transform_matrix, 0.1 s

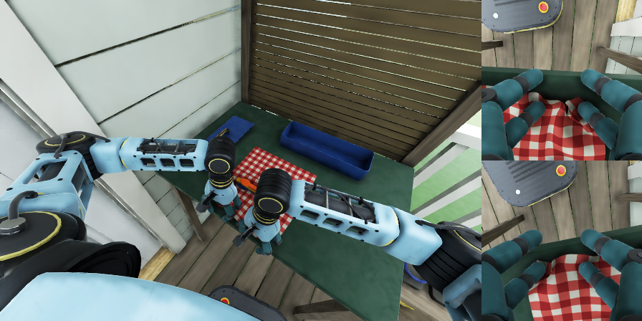R 294 56 837, -11 5 -99, 39 92 0, 35, tips 19 -26 131, 19 26 131, -19 26 131, -19 -25 131. L 333 183 837, -12 2 -99, 16 99 0, 34, tips 19 25 131, 19 -25 131, -19 -25 131, -19 25 131. Base. Head 23 50. Camera 124 31 1366, 59 25 -76, 39 -92 0
right matrix: -0.913 0.393 -0.111 0.294 0.390 0.919 0.050 0.056 0.122 0.003 -0.993 0.837; gripper: 0.035; thumb: 0.019 -0.026 0.131; index: 0.019 0.026 0.131; middle: -0.019 0.026 0.131; ring: -0.019 -0.025 0.131
left matrix: -0.979 0.159 -0.124 0.333 0.158 0.987 0.017 0.183 0.125 -0.003 -0.992 0.837; gripper: 0.034; thumb: 0.019 0.025 0.131; index: 0.019 -0.025 0.131; middle: -0.019 -0.025 0.131; ring: -0.019 0.025 0.131
base: 0.000 0.000 0.000
head: 0.399 0.868

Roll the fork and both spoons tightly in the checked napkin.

right matrix: -0.913 0.393 -0.111 0.294 0.390 0.919 0.051 0.057 0.123 0.003 -0.992 0.834; thumb: 0.019 -0.025 0.131; index: 0.019 0.025 0.131; middle: -0.019 0.025 0.131
left matrix: -0.979 0.159 -0.126 0.332 0.158 0.987 0.016 0.183 0.127 -0.004 -0.992 0.834; index: 0.019 -0.026 0.131
head: 0.397 0.869
